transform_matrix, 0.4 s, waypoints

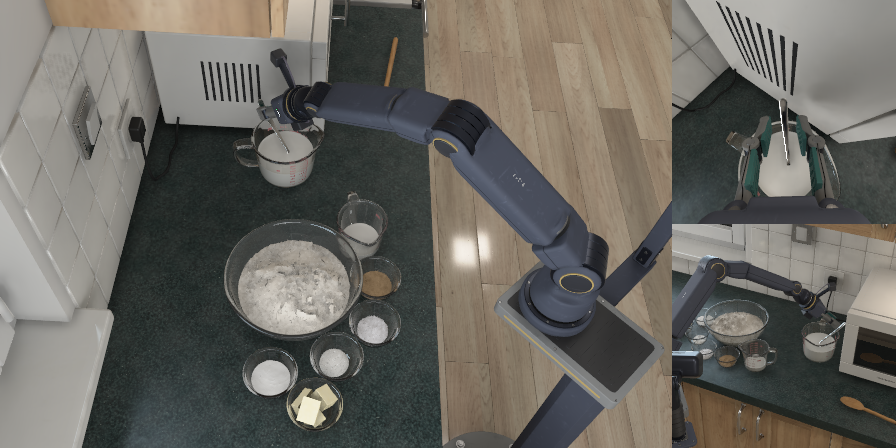R 760 114 148, 72 -8 -69, -11 -99 0, 32. Camera -53 741 1182, 41 -42 -81, -68 -74 4
matrix: 0.687 -0.107 0.719 0.760 -0.075 -0.994 -0.076 0.114 0.723 -0.002 -0.691 0.148; gripper: 0.032

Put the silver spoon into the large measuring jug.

matrix: 0.690 -0.107 0.715 0.701 -0.075 -0.994 -0.077 0.108 0.720 -0.001 -0.694 0.187; gripper: 0.074
